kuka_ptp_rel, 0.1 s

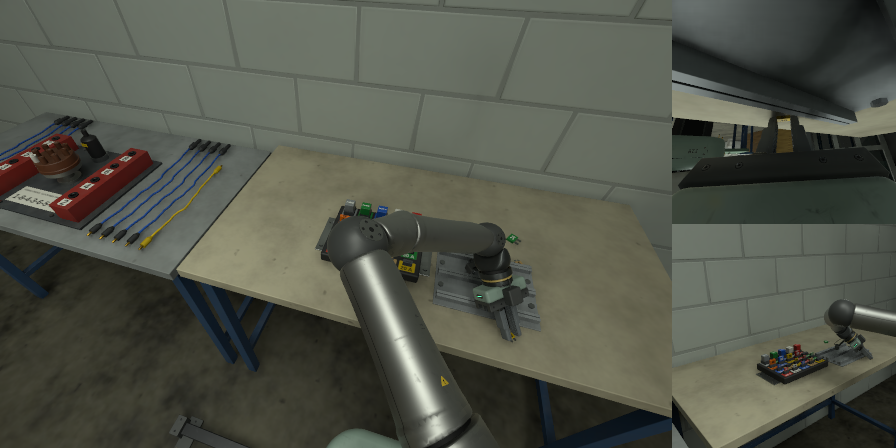R joints -44 76 -69 104 -148 -70 -76, 427 -123 12, -55 -45 -70, 63 -78 0, 18. Torso joints 519. Base. Camera 10 173 688, 67 20 -71, 28 -96 0

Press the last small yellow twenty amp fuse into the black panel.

GRIP(0.1)
